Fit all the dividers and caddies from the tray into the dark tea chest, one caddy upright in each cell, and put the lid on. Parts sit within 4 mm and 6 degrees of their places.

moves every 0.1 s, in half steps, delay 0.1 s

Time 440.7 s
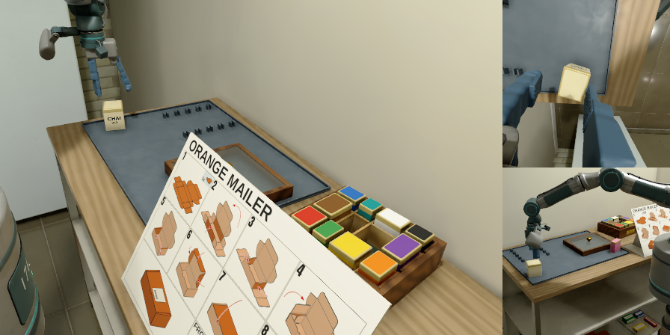C531 R395613539501600500405501468069e391514450

R492510503
hold
hold
hold
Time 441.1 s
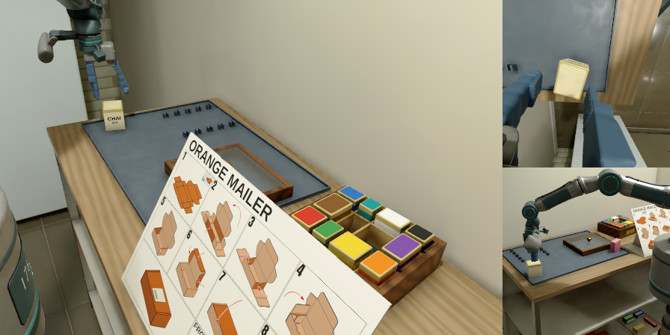C531 R393616540500600500405501468069e390518451

hold
hold
R500496496
R502496494
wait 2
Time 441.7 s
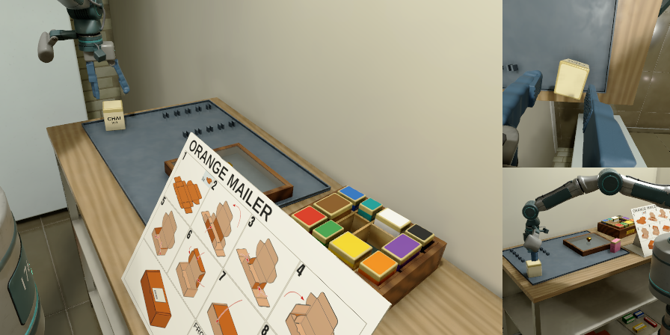C531 R394616540500600501405501468069e390518451

hold
R498510495
R499526497
R499538497
R500540500
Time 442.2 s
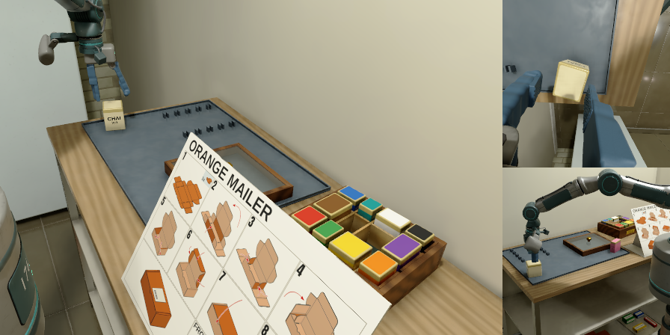C531 R394618540500600500405501469069e390519451

R501534498
R503524499
R503510497
hold
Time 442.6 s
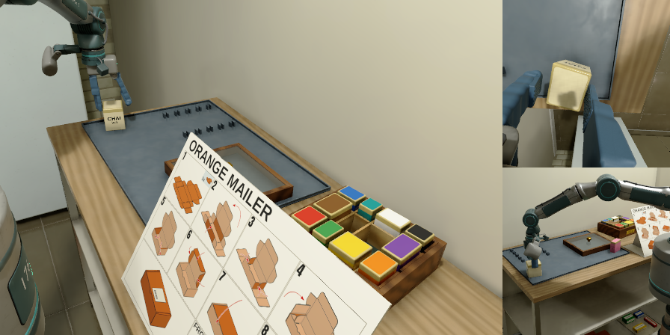C531 R394626541500600500405501468069e390525453

hold
R499496497501500498460
R499496497501500498460
R497496497500500500460
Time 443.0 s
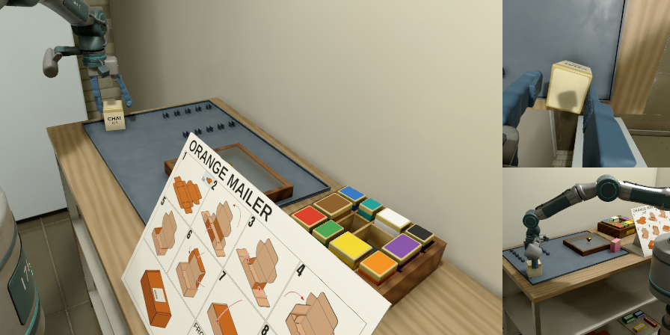C531 R394626541501600501405501469069e390525453

R500496496
hold
hold
R499496497500500500460
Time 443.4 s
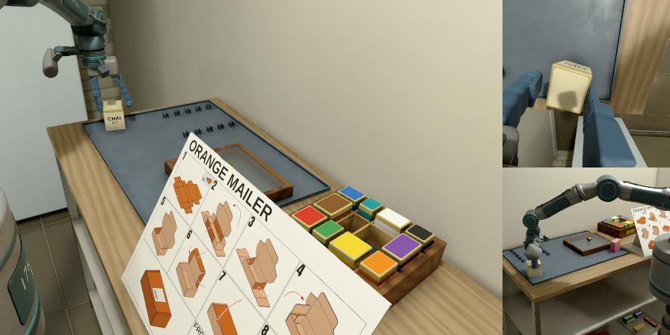C531 R394626541501600500405501469059e390525453

R497496497500500500490
R497496497500500500490
R498496495500500500490
hold
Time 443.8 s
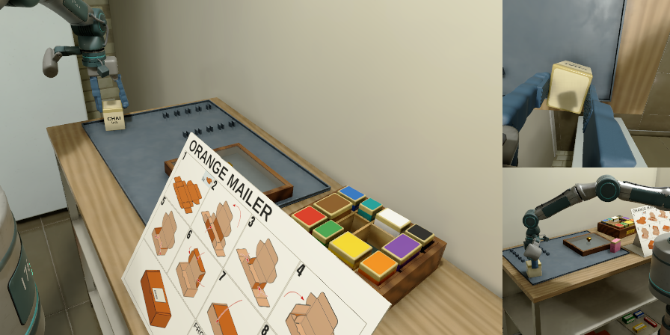C531 R394626541501600500405501469057e390525453

hold
hold
hold
R501482498
R501462498
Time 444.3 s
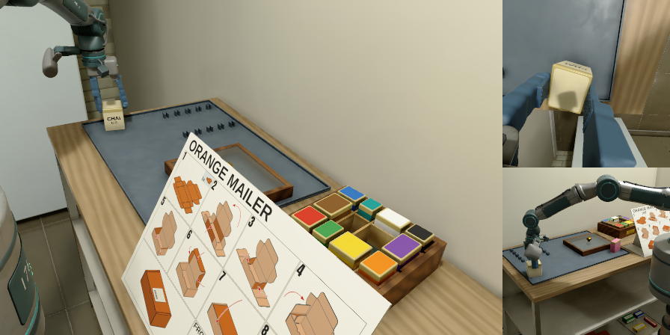C531 R394626541501600500405501469057e390525453

R499438497
R500424494
R514412486
R533412472
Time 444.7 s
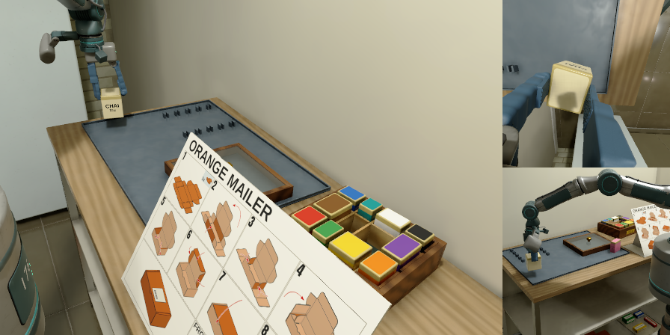C531 R394614540501600500405501469057e390518451

R558432452
R578460436500502500500
R590482426500506500500
R590490426498510499500
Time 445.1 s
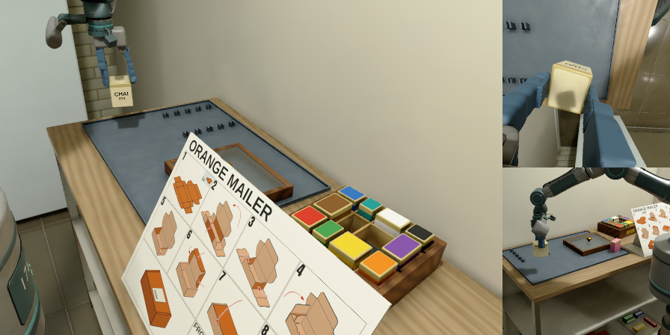C531 R407603530500600501405501469057e396502444

R588494426498512499500
R588496426499516497500
R590494426501520498500
R590494426500522500500
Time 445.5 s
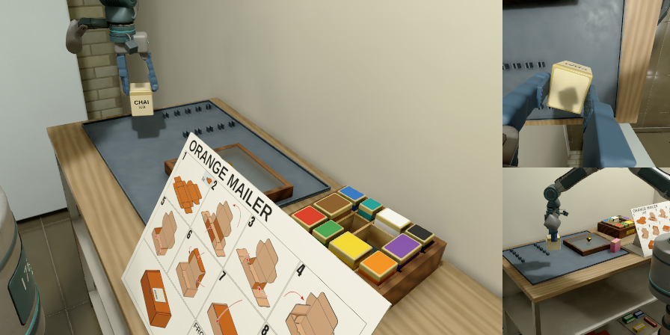C531 R426603515501600501402501479057e405490436

R590494426498522499500
R589494428498524499500
R589494428499524497500
R590494426501524498500
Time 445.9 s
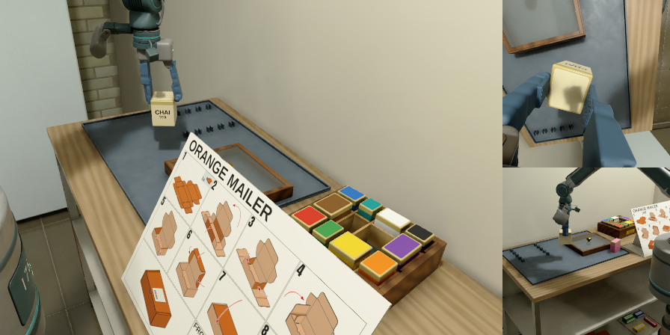C531 R445602500500600501400500496057e415484429

R588494426500524500500
R590492426500526500500
R589494428498524499500
R589494428499524497500
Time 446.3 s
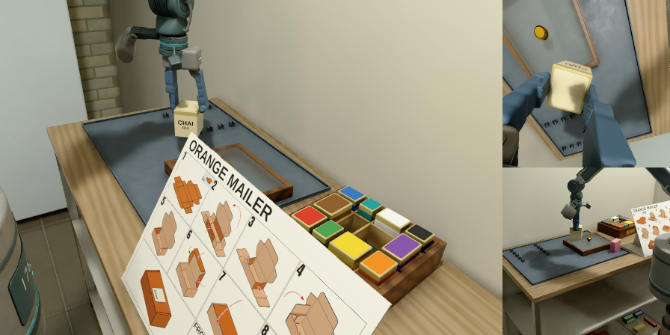C531 R463602485500600501401500514057e424480421

R589494428499524497500
R590494426501524498500
R590496426500524500500
R590496426500524500500
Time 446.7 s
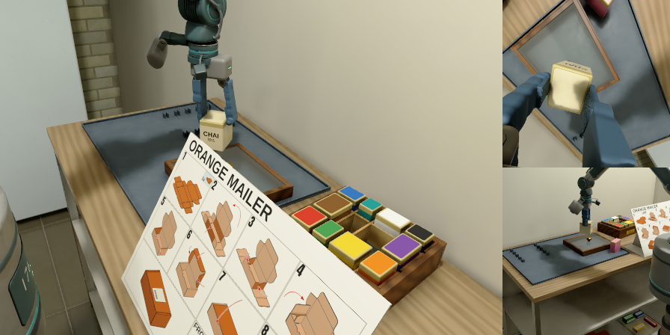C531 R482601470501600501405500530057e433478413

R590496426499524497500
R589494428499524497500
R589494428501524498500
R590494426500524500500
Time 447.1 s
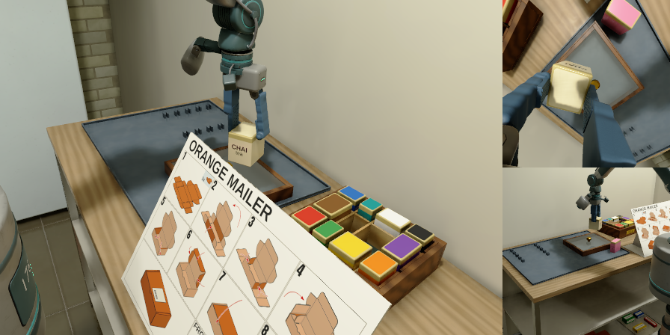C531 R501601456501600500411500547057e442479406

R588496426500526500500
R589496428499526497500
R589496428499524497500
R589494428499522497500
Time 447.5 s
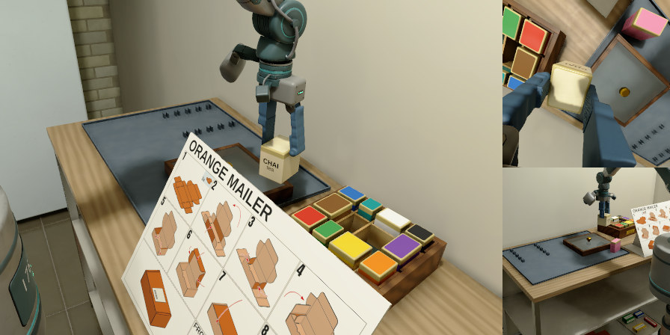C531 R519601440500600500421500562057e452482398

R588496426500520500500
R589496428501520498500
R589496428501516498500
R589494428499512497500
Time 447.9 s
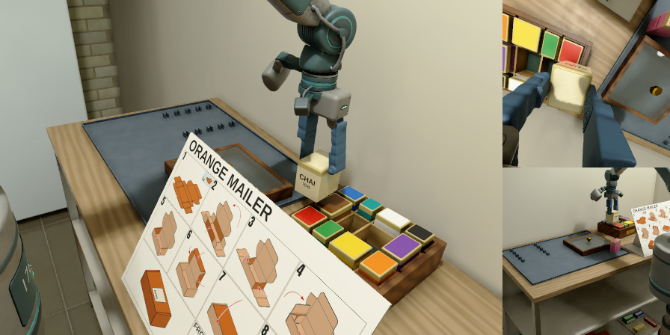C531 R538600425500600501432500573057e462488391

R587496429498508499500
R580500435498506499500
R567506445
R555510455
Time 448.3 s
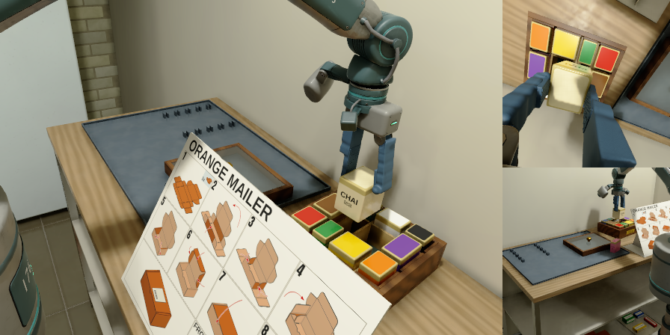C531 R556601411500600500436500576057e471498384

R534516470
R518518483
hold
hold
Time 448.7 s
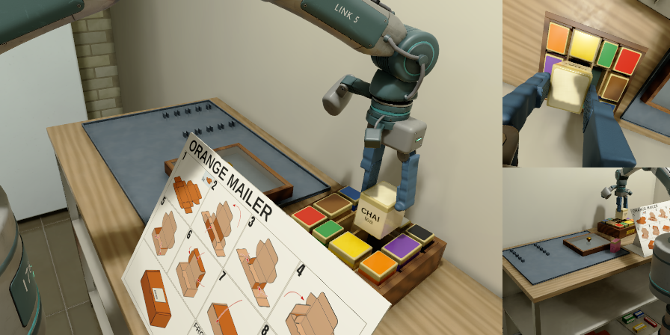C531 R562604406500600500435500576057e476506381

R497496501501500498500
hold
hold
hold
hold
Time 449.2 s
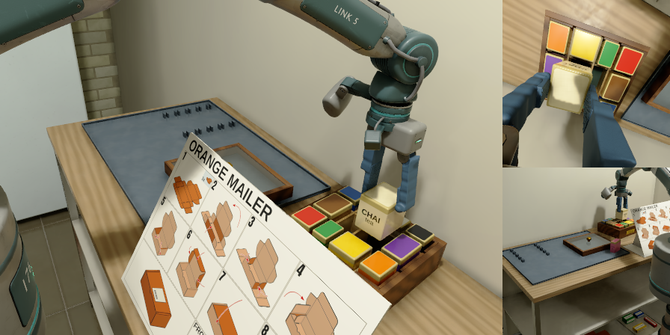C531 R563604406501600500435500576057e476506380

R495496502
hold
R495496502
R496496500
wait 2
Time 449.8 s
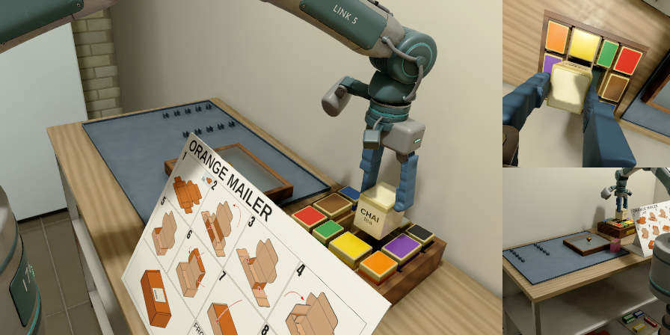C531 R562604406501600500436500576057e476506381

R496500498
R496506498
R496518500
R497524501
R497528501
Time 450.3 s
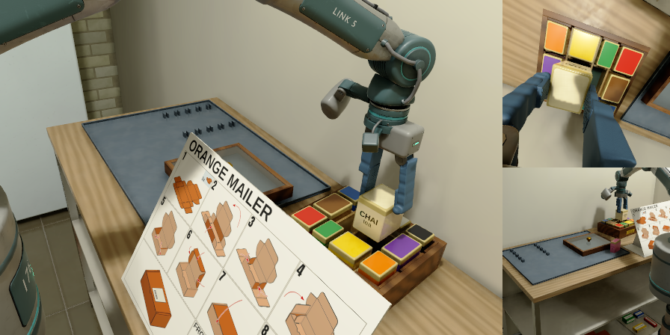C531 R562606406501600500436500576057e477507381

R498528499
R496528498
R496528498
R496532500
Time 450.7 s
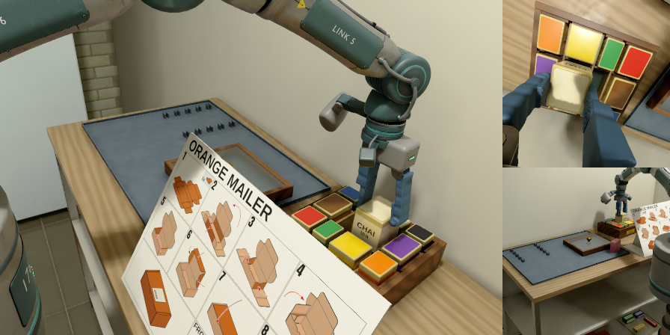C531 R562613406501600500435500576057e478510381

R496538500
R497532501
R498518499
R498506499
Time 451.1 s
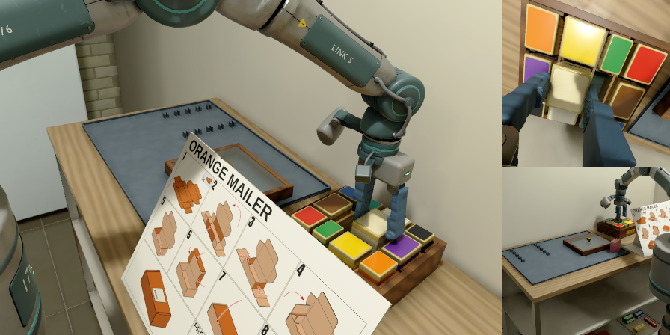C531 R562621406501600500436500576057e479514382

hold
hold
R497498501500500500510
R497498501500500500506
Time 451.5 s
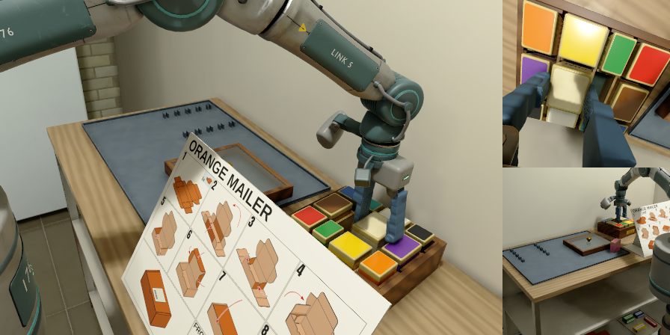C531 R562622406501600500436501576057e480515382

hold
R496498498
hold
hold
